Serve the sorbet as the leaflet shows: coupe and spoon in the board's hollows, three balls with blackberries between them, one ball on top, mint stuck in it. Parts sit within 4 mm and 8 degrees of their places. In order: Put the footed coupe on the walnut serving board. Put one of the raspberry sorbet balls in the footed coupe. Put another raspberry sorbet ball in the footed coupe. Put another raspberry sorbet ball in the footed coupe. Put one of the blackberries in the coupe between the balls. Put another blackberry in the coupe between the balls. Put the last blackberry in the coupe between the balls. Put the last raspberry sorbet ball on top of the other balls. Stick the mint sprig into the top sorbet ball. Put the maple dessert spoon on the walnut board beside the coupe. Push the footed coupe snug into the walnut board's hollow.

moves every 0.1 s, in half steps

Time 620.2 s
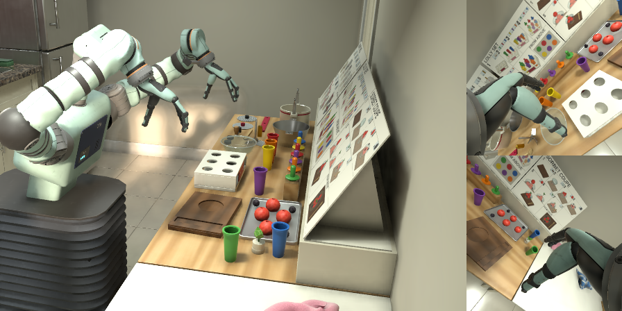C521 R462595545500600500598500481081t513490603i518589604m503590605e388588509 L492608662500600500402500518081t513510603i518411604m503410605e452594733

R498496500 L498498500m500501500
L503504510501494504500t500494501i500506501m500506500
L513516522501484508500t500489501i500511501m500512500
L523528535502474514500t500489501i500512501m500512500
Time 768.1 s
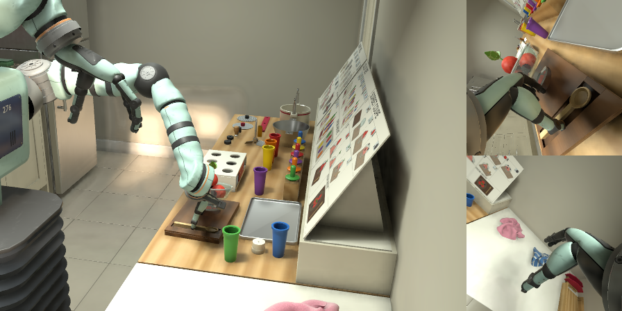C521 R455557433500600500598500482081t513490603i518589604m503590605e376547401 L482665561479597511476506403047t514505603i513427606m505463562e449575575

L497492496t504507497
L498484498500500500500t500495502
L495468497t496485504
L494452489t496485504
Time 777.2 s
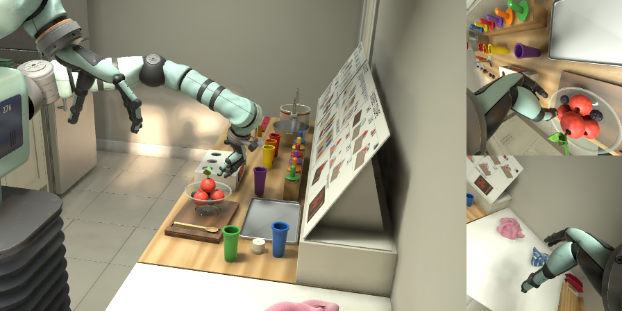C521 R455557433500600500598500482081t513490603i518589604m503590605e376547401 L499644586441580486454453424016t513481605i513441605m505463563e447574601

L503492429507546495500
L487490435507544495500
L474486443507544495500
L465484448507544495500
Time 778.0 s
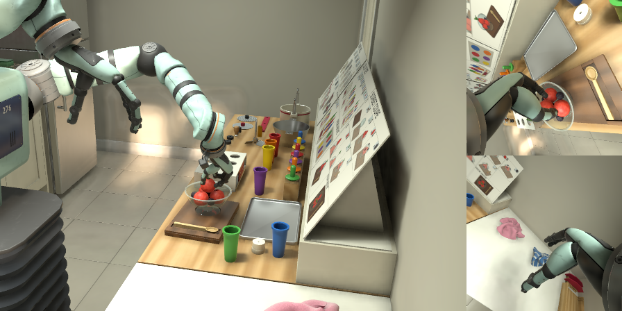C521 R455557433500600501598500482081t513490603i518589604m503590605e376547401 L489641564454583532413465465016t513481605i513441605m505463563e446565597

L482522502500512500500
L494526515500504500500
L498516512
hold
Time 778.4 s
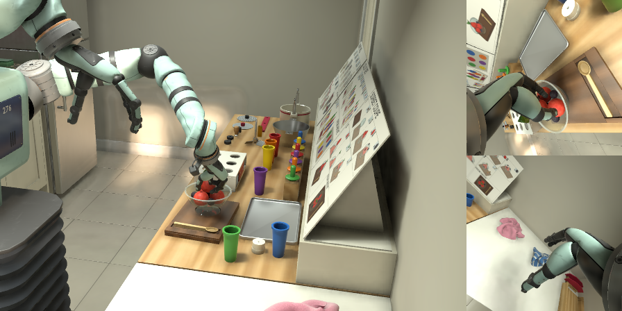C521 R455557433500600501598500482081t513490603i518589604m503590605e376547401 L487646565456583535411466470016t513481605i513441605m505463563e446567598

hold
hold
L497502508
L496508517
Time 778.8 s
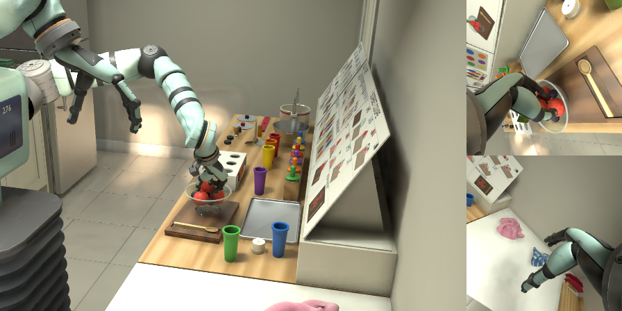C521 R455557433500600501598500482081t513490603i518589604m503590605e376547401 L487647567456583534411466469016t513481605i513441605m505463563e446567599

L496512519
L498512516
L498510512
L497508510
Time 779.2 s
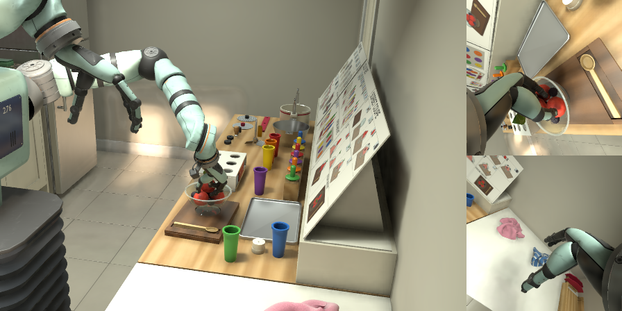C521 R455557433500600500598500482081t513490603i518589604m503590605e376547401 L487650570456583534411466470016t513481605i513441605m505463563e446569601

L497506506
L498504502
L498502498
hold
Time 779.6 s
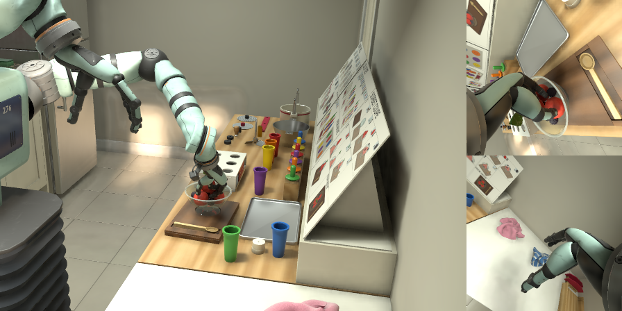C521 R455557433500600501598500482081t513490603i518589604m503590605e376547401 L486651570456583534411466469016t513481605i513441605m505463563e446570601

L498498498
L499498496
L499498494
L499498494
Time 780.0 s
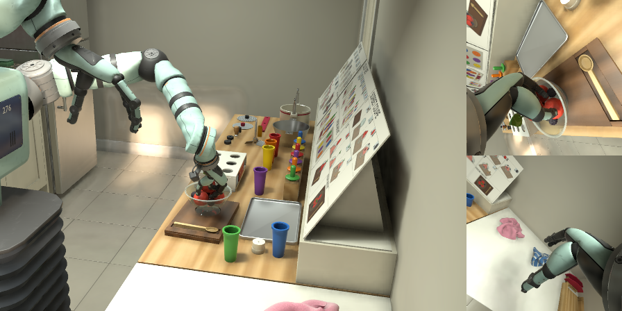C521 R455557433500600500598500482081t513490603i518589604m503590605e376547401 L487651569456583535411466469016t513481605i513442605m505463563e446570600

L497498494i500498501
L497498494
L497498496
L498494498i500497500
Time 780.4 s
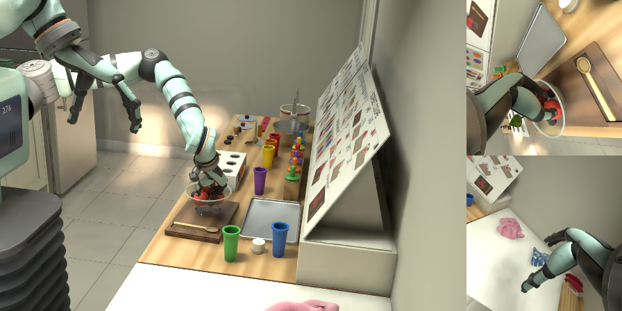C521 R455557433500600501598500482081t513490603i518589604m503590605e376547401 L487651567456583535411466470016t513481605i513441606m505463563e447570599

L498490498
L499484496i500499500
L499476494i500501500
L497474492
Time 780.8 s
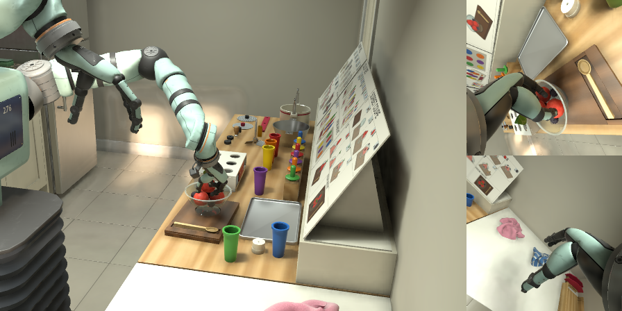C521 R455557433500600500598500482081t513490603i518589604m503590605e376547401 L487648566456583534411466470017t513481605i513440606m505463563e446568599

L497482494
hold
hold
hold
hold
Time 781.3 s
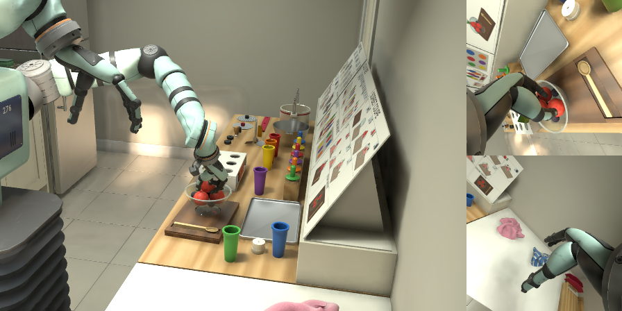C521 R455557433500600501598500482081t513490603i518589604m503590605e376547401 L487646565456583534411466470017t513481605i513440606m505463563e446567598

L483496490
L467494476
L458494469
L456498470
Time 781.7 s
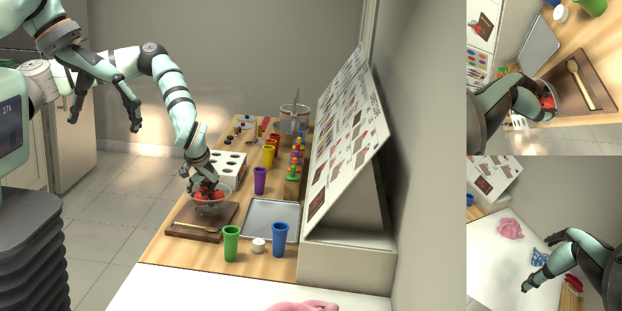C521 R455557433500600501598500482081t513490603i518589604m503590605e376547401 L480646560457583535411466470017t513481605i513440606m505463563e446565597

L461508483
L469514496
L481514507
L494510513
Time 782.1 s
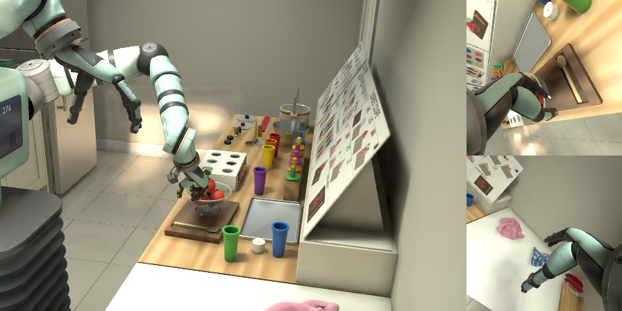C521 R455557433500600501598500482081t513490603i518589604m503590605e376547401 L475649559457583534411466470017t513481605i513440606m505463563e447565596

L497504510
L499500508
L501498506
L501496506
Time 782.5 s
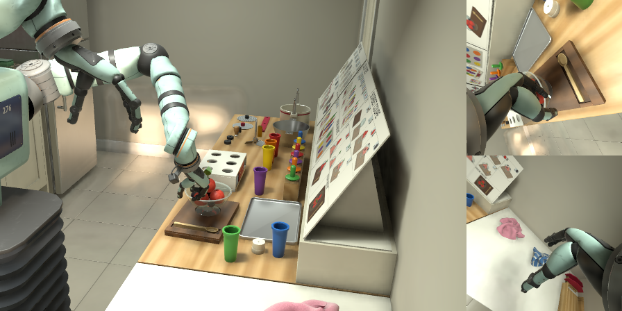C521 R455557433500600501598500482081t513490603i518589604m503590605e376547401 L475650561456583534411466470017t513481605i513440606m505463563e446566597

L501496506
L501498506
hold
hold
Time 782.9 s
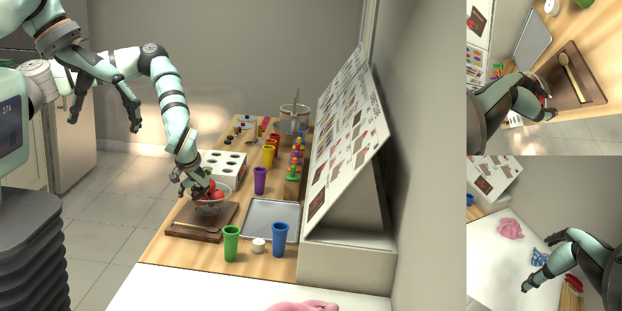C521 R455557433500600501598500482081t513490603i518589604m503590605e376547401 L475650561456583534411466470016t513481605i513442605m505463563e446566598

hold
hold
hold
L499498504
hold
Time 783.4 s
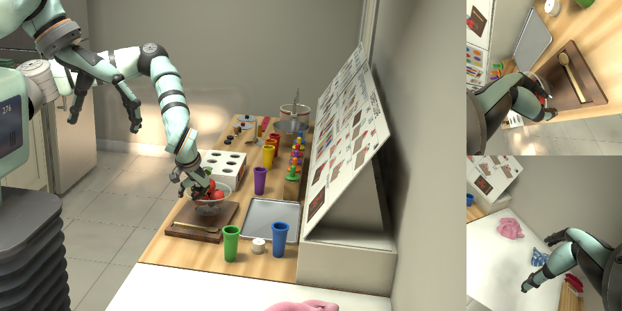C521 R455557433500600501598500482081t513490603i518589604m503590605e376547401 L475650561456583534411466470016t513481605i513442605m505463563e446566598

hold
Li499498500
hold
Li499497500
L499498504
hold
L501498504
Li500496501
hold
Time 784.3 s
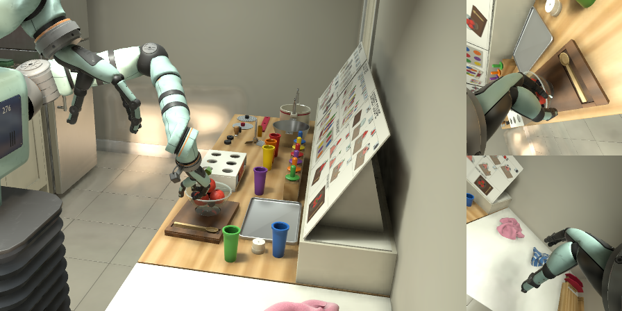C521 R455557433500600501598500482081t513490603i518589604m503590605e376547401 L476650562456583534411466470016t513481605i513442605m505463563e446566598

hold
hold
L499498504i499495500
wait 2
Li499495501
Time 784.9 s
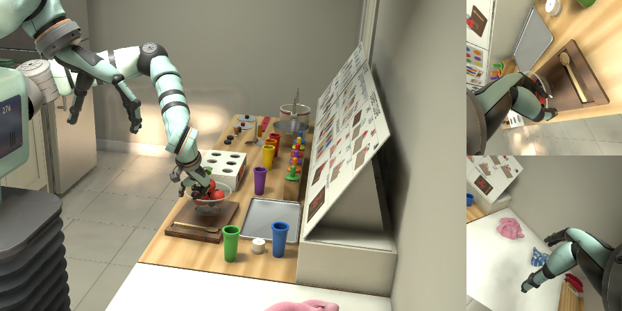C521 R455557433500600501598500482081t513490603i518589604m503590605e376547401 L476649562456583534411466470016t513481605i513442605m505463563e446566598

Li499494501
hold
L501500504
L501500506
hold
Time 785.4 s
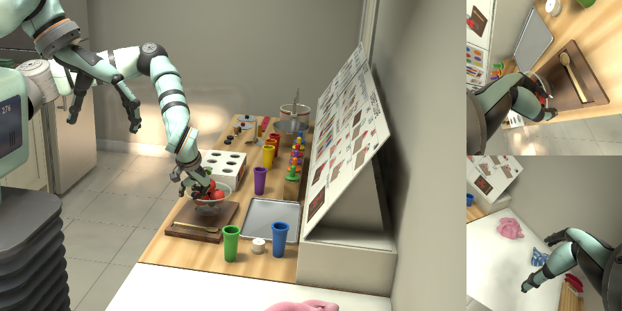C521 R455557432500600501598500482081t513490603i518589604m503590605e376547401 L476649562456583534411466470016t513481605i513442605m505463563e446566598

hold
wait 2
Li499493501
hold
L499498504
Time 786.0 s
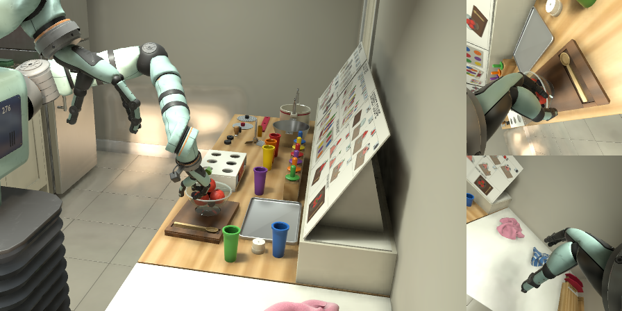C521 R455557432500600501598500482081t513490603i518589604m503590605e376547401 L476649562456583534411466470016t513481605i513442605m505463563e446566599

hold
Li499493501
hold
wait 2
L501498506
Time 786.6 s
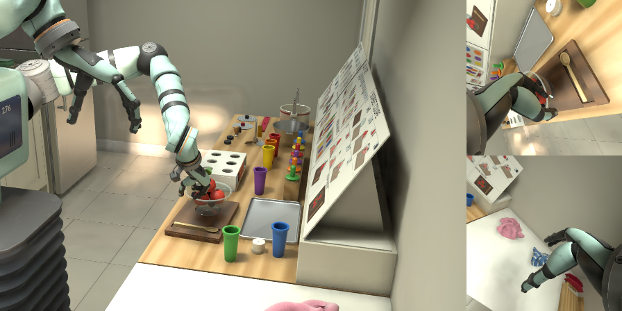C521 R455557432500600501598500482081t513490603i518589604m503590605e376547401 L476649562456583534411466470016t513481605i513441606m505463563e446566599

L498498502i499493500
L496498499
L493496495
L493490493
